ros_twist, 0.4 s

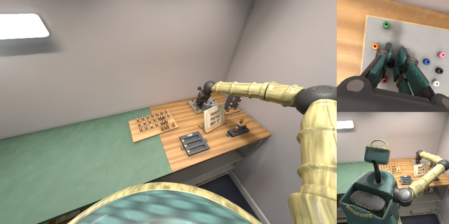R 956 -151 48, 39 14 -91, 33 -94 0, 15. Base. Camera 133 11 668, 72 10 -68, 14 -99 0

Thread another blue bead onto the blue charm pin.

twist: {linear: {x: -0.003, y: -0.007, z: 0.197}, angular: {x: 0.00, y: 0.00, z: 0.00}}
gripper: {position: 0.012}
cmd_vel: {linear: {x: 0.000, y: 0.000}, angular: {z: 0.000}}
